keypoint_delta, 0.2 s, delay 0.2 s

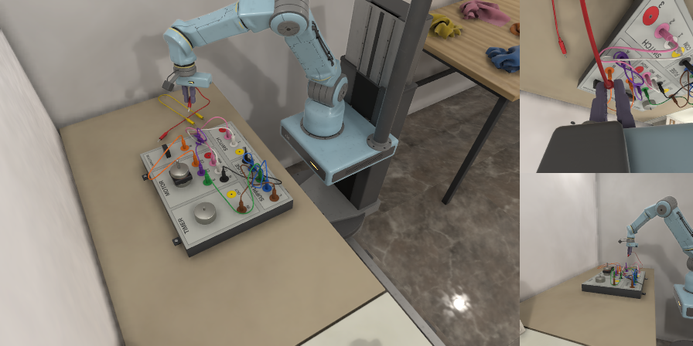R -240 733 983, -4 99 -15, 98 0 -20, 10. Base. Camera 918, -1 74 67, 100 2 0

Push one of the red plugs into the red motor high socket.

R534494427526502554503502550 B500500500
